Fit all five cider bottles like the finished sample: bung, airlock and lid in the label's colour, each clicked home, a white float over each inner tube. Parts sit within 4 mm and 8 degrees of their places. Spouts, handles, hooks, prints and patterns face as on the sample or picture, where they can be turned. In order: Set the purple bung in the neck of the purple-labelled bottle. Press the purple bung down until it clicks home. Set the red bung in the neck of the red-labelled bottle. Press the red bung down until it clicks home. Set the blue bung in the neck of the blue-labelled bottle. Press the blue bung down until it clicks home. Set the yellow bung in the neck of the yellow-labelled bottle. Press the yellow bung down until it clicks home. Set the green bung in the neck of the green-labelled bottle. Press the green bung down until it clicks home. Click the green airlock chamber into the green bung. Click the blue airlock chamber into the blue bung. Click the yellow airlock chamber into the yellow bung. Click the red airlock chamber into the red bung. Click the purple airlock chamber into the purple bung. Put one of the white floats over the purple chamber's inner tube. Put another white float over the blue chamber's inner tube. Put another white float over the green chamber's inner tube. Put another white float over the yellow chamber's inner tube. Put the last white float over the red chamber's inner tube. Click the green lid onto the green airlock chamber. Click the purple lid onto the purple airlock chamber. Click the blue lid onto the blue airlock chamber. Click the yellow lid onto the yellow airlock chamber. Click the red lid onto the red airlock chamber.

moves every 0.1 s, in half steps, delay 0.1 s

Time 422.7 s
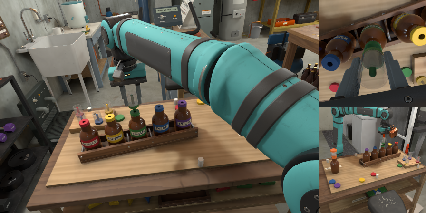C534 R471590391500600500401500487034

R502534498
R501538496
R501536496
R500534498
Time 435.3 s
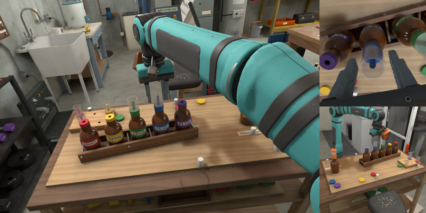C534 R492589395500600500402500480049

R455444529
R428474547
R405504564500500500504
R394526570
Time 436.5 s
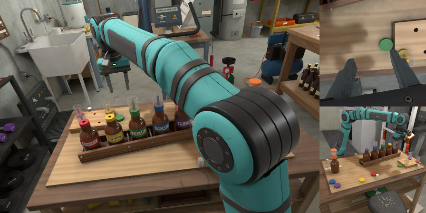C534 R452594423500600500402500480053

R409568560
R423566550
R444558535
R466546523
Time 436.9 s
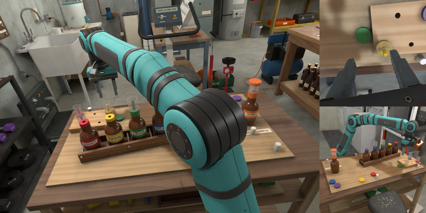C534 R437605433501600500402501479053

R482532511
hold
R498506500
hold
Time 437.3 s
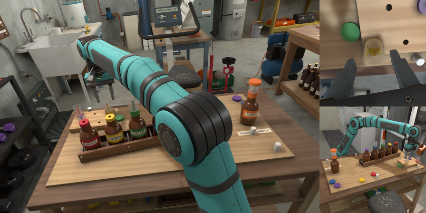C534 R432612436500600500402500479053

hold
R500512498
R501530496
R501548496
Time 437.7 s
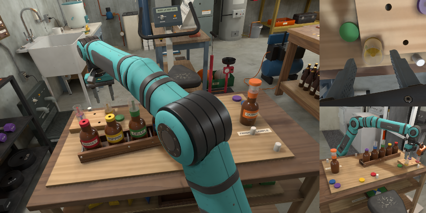C534 R432613436500600500402500479053

R503558496
R502554498
R502546498
R502530498
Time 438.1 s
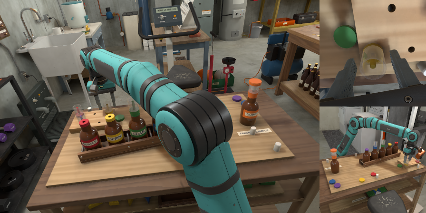C534 R432622436500600500402500479053

R500518498
hold
R500500498
hold
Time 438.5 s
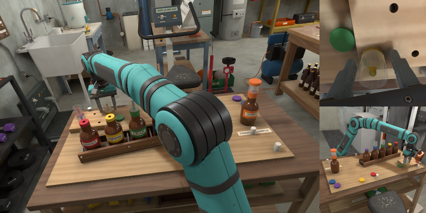C534 R432625436500600500402500479053

R502498498502500500460
R502498498502500500460
R502496498500500500460
R503496496500500500490
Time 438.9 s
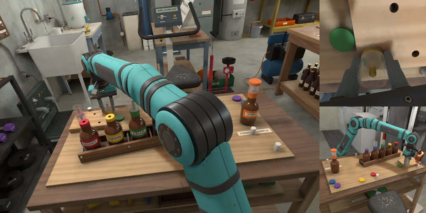C534 R432626436500600500402500479035

R502492498500500500490
R501484496500500502490
R500470498
R500452498
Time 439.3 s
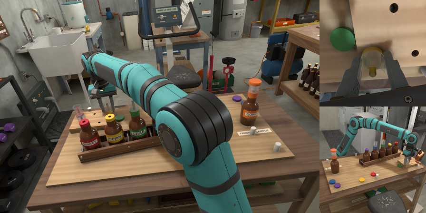C534 R432625436500600500402500479034

R506434485
R514420462
R525410435
R532402412
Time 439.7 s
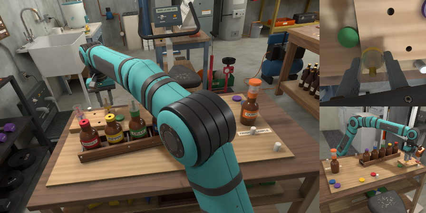C534 R433615434500600500402500479034

R537402399
R540404391
R540408387
R543410385
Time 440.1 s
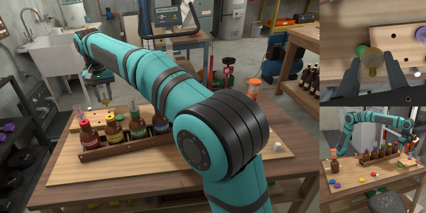C534 R438600418499600500402499479034

R543412383
R543416383
R540426389
R537442397
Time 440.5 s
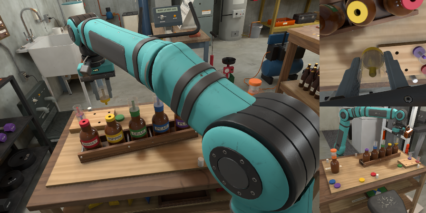C534 R445587400499600500402499479034

R530464416
R522490439
R514504464
hold
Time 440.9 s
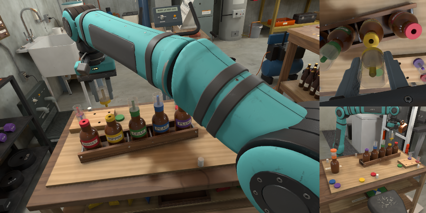C534 R449582388500600500402500479034

hold
R503498496
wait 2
R502508498
R502518498
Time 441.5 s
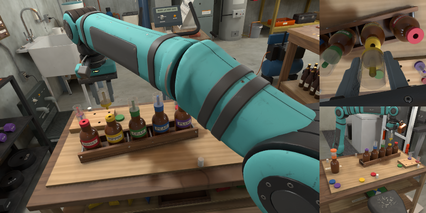C534 R450583386500600500402500479034

R502532498
R503540496
R501536496
R501530496
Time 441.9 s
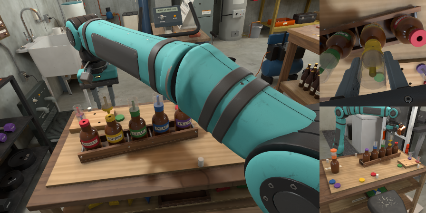C534 R450588386500600500402500479034

R500526498
R502528498
R502534498
R502538498
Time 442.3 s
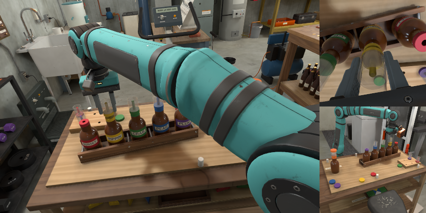C534 R450593386500600500402500479034

R503536496
R500534498
R500536498
R500534498498498498500
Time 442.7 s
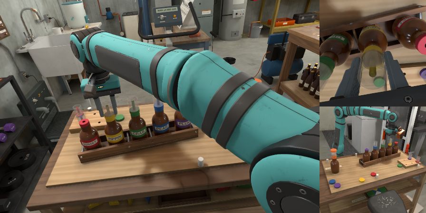C534 R450595386499600501402499479034

R500524498
R502510498
R502502498
R502494498500500500500
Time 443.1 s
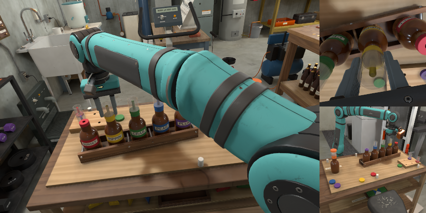C534 R450595386500600500402500479034

R503492496
hold
hold
R503492496500500500514
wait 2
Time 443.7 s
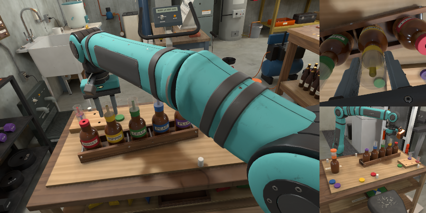C534 R450595386500600500402500479047

hold
R500496498
R500484498
R500466498
R502438498
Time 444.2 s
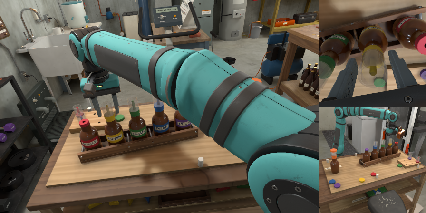C534 R450594386500600500402500479048

R500416500
R491414509
R476428522
R450460545
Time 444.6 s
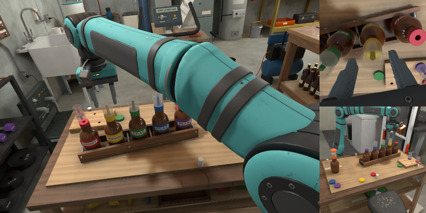C534 R450584387500600500402500479048

R429488565500500500504
R412516579
R407534586
R407544586
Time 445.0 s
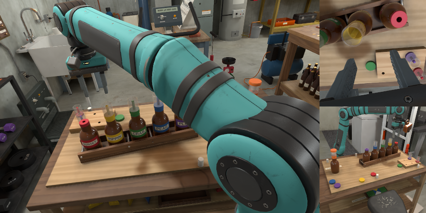C534 R440580396500600500402500479052

R407552586
R407556584
R409560585
R410562583
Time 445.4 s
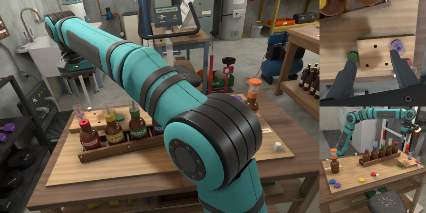C534 R425587410500600500402500479052

R412564583
R414566579
R419568576
R431568564
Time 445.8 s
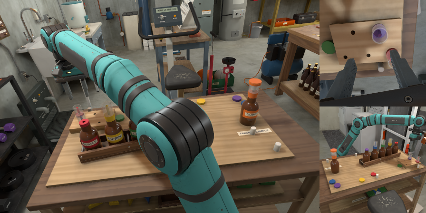C534 R410598423500600500402500479052

R443564552
R462552532
R479538519
R491522507
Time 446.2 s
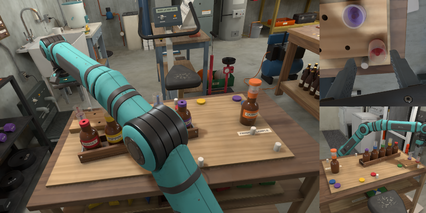C534 R400609433500600500402500479052

R498510502
hold
hold
hold
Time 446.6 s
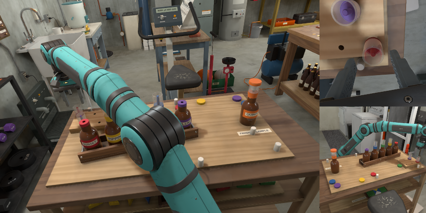C534 R399612434500600500402500479052

hold
R502512498
R502528498
R502548498
R500556498
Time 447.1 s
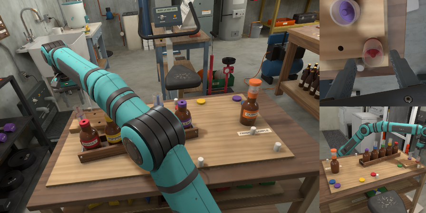C534 R399614434500600500402500479052

R501554496
R501546496
R503530496
R502518498
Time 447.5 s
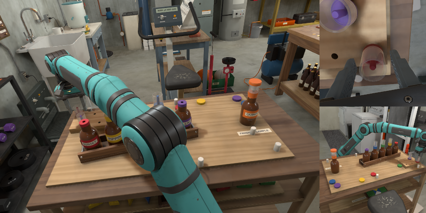C534 R399623434500600500402500479052

hold
hold
hold
R501498496500500500460
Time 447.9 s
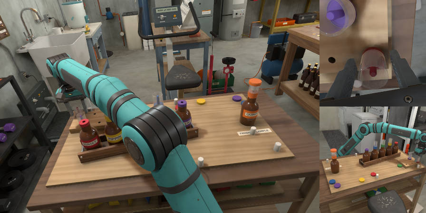C534 R399625434500600500402500479052

R501498496500500500460
R500496498500500500462
R502496498
R502492498
R502484498
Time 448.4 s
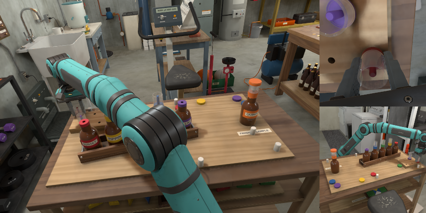C534 R399625434500600500402500479035

R502468498
R502452498
R505430493
R509410483
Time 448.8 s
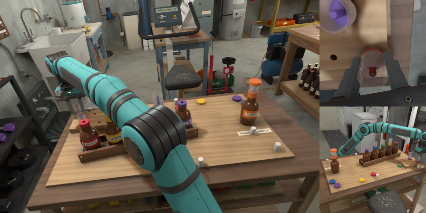C534 R399622434500600500402500479035

R520392465
R531386444
R545390424
R553398407
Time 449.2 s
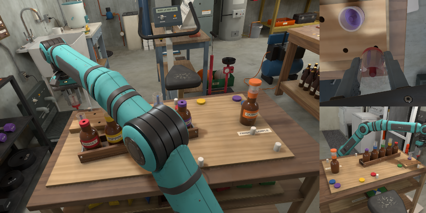C534 R401608430500600500402500479035

R559412398
R562422391
R565430387
R567436383
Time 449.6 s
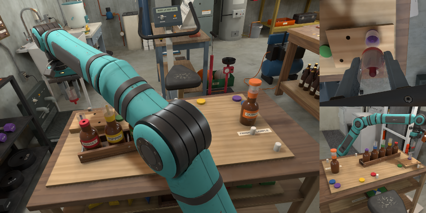C534 R409593415500600500402500479035

R568440381
R568446381
R565456389
R559472400
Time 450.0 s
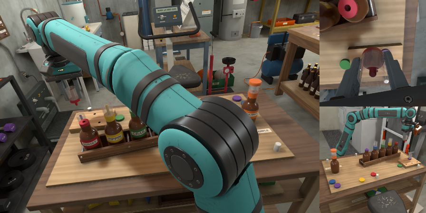C534 R420584397500600500402500479035

R547490421
R533506445
R520512467
R509510483
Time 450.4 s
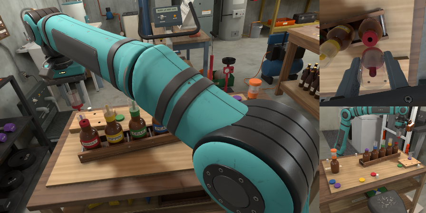C534 R428581383500600500402500479035

hold
hold
hold
R502506498
R502518498
